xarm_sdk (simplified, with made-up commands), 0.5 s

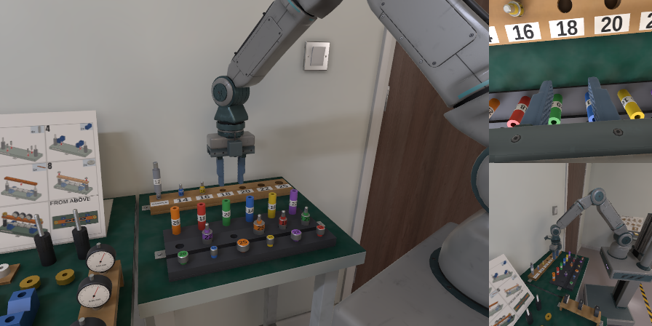R 586 94 87, -1 1 -100, -30 -95 -1, 41. Base. Camera 12 471 392, 76 -55 -35, -59 -81 1
arm.set_servo_cartesian([586.0, 93.7, 87.5, -179.7, 0.6, -17.4])
arm.set_gripper_position(313)
base.move(0.0, 0.0, 0.0)

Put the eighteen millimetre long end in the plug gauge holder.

arm.set_servo_cartesian([464.8, 57.0, 86.0, -179.7, 0.6, -17.4])
